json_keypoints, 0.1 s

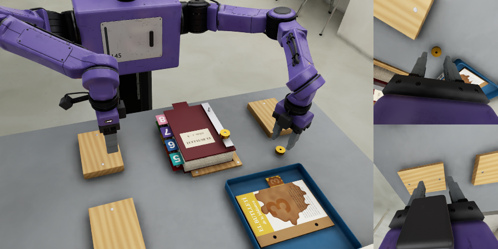R 470 -142 106, 0 0 -100, 100 0 0, 58. L 566 349 59, -1 0 -100, 93 38 -1, 43. Base. Camera 1090 -183 726, -68 28 -68, 33 94 6
{"right": {"points": [470.5, -142.3, 226.1, 431.1, -142.0, 106.2, 509.4, -142.3, 106.1]}, "left": {"points": [566.6, 348.9, 179.0, 595.0, 360.6, 58.8, 536.9, 336.9, 59.2]}, "base": [0.0, 0.0, 0.000]}

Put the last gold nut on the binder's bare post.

{"right": {"points": [470.4, -142.5, 226.0, 431.0, -142.2, 106.1, 509.3, -142.5, 106.0]}, "left": {"points": [566.4, 350.7, 166.4, 594.6, 363.8, 46.3, 537.4, 338.0, 46.5]}}
